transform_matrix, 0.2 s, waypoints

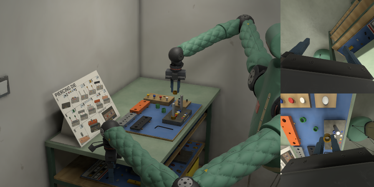R 491 -522 159, 0 -1 -100, -98 20 0, 23. L 815 91 -4, 0 0 -100, 0 -100 0, 110. Base. Camera 681 1643 960, 0 -94 -35, -100 0 0
right matrix: -0.204 -0.979 0.003 0.491 -0.979 0.204 -0.005 -0.522 0.004 -0.004 -1.000 0.159; gripper: 0.023
left matrix: 1.000 0.000 -0.003 0.815 0.000 -1.000 0.002 0.091 -0.003 -0.002 -1.000 -0.004; gripper: 0.110
base: 0.000 0.000 0.000

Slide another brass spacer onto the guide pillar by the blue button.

right matrix: -0.387 -0.922 0.002 0.459 -0.922 0.387 -0.005 -0.516 0.004 -0.003 -1.000 0.170; gripper: 0.000
left matrix: 1.000 0.000 -0.002 0.813 0.000 -1.000 0.001 0.092 -0.002 -0.001 -1.000 -0.002
